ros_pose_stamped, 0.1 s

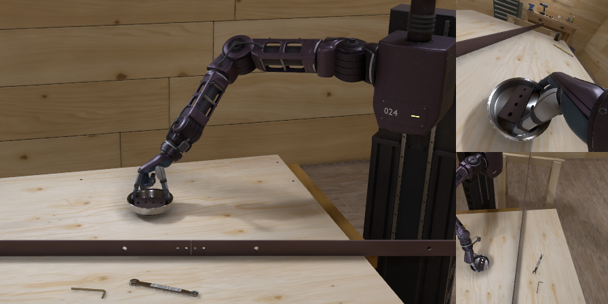R 435 -552 32, 34 21 -91, 52 -85 0, 54, tips 14 -6 105, 12 84 106, 6 38 53, -8 36 48, -18 35 43. Camera 1873 494 886, -80 -46 -38, -50 87 2
pose: {position: {x: 0.4345, y: -0.5522, z: 0.0324}, orientation: {x: -0.942, y: -0.266, z: -0.199, w: 0.056}}
gripper: {position: 0.0542}
thumb: {thumb_x: 0.0139, thumb_y: -0.0063, thumb_z: 0.1046}
index: {index_x: 0.0123, index_y: 0.0836, index_z: 0.1055}
middle: {middle_x: 0.0056, middle_y: 0.0376, middle_z: 0.0533}
ring: {ring_x: -0.0082, ring_y: 0.0356, ring_z: 0.0478}
little: {little_x: -0.0185, little_y: 0.0351, little_z: 0.0434}

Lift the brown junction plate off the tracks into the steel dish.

pose: {position: {x: 0.4346, y: -0.5522, z: 0.0402}, orientation: {x: -0.942, y: -0.266, z: -0.198, w: 0.056}}
thumb: {thumb_x: 0.0131, thumb_y: -0.0057, thumb_z: 0.1049}
index: {index_x: 0.0121, index_y: 0.0846, index_z: 0.1055}
middle: {middle_x: 0.0056, middle_y: 0.0375, middle_z: 0.0534}
ring: {ring_x: -0.0085, ring_y: 0.0349, ring_z: 0.0474}
little: {little_x: -0.0182, little_y: 0.0351, little_z: 0.0435}
